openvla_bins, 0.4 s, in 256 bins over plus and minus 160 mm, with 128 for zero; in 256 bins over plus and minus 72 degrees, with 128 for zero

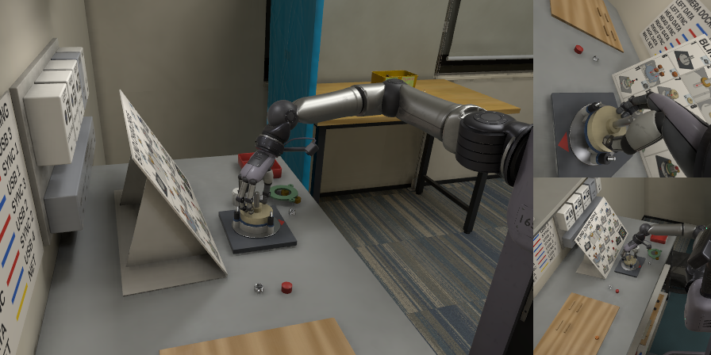R -22 58 976, -3 90 43, -64 32 -70, 40, tips 13 13 104, 20 66 105, 5 66 105, -8 34 56. Base. Camera 546, 4 -90 -43

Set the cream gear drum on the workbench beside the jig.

128 129 128 128 128 128 107 128 132 128 128 125 128 128 125 128 128 128 128 128 128 128
